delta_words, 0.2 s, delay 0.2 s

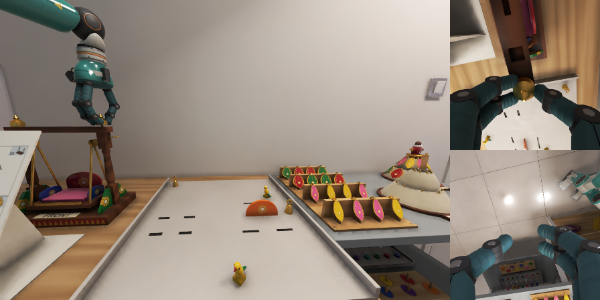R 466 -42 -207, 0 100 2, -100 0 9, 29, tips 0 -24 145, 12 23 146, -12 23 147. L -353 0 439, 0 100 0, 18 0 98, 16, tips 0 18 145, 12 -16 146, -12 -15 145. Base. Head 46 11. Camera 286, 0 20 98, 100 0 0

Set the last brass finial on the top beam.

R right 0 open 1t500500500i500500500m500500500 L right 2 near 1 cw 55 close 15t500486495i500514495m500511496 B500500500 E499500
